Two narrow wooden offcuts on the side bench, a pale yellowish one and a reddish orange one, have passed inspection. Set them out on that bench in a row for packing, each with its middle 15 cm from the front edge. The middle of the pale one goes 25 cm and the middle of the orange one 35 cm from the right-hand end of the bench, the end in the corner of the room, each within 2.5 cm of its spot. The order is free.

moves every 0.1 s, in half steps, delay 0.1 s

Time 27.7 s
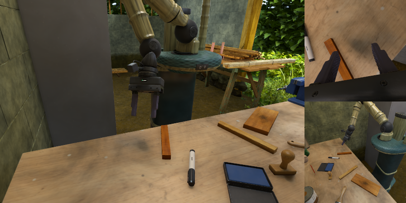C523 R498573382494585447404510527060e468462446

R552536497478476513500e435624511
R546532498480476513500e448626517
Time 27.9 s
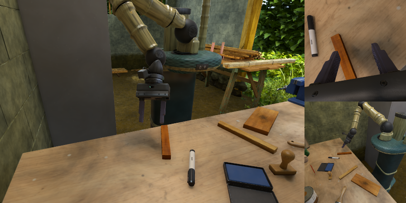C523 R504577381496579439402508517060e461476447

R540526501483480512500e448640535
R531520502487486510500e451654555
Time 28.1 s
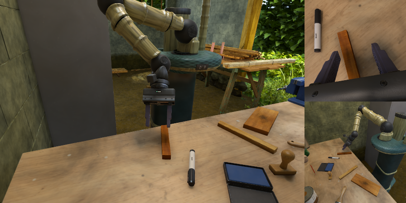C523 R509580381497574433400504508060e455491450

R520512501491490507500
Re488564528
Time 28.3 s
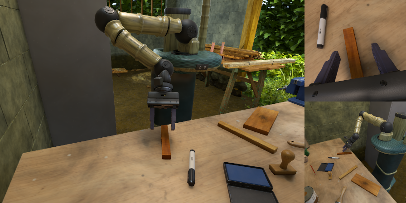C523 R512582381498571430400501504060e452503454

hold
hold
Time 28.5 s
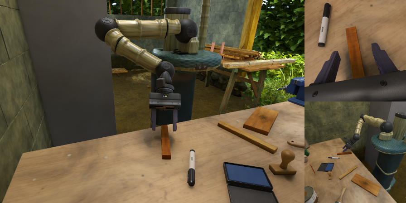C523 R513582381498571429400500502060e451508457

hold
hold
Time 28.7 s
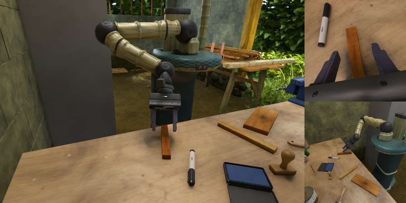C523 R512582381498571429400500502060e451508457

R502500500
R504500499
